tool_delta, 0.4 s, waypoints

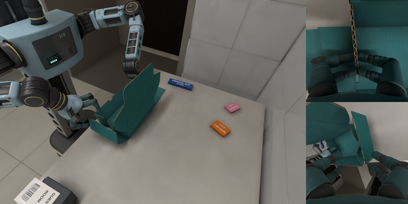R -221 528 429, 47 83 31, -63 56 -55, 60, tips 19 -38 120, 19 39 120, -19 39 120, -19 -39 120. L -33 682 653, 24 96 -15, -53 -1 -85, 0, tips 19 5 106, 19 -7 103, -19 -5 107, -19 5 107. Base. Camera 684, 3 72 69, 100 -4 0

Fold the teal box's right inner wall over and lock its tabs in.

R487549481515505535499t500499502i500500502m500500502r500500502 L497499511501496500501t500489493i500515492m500514488r500486488 B500500500
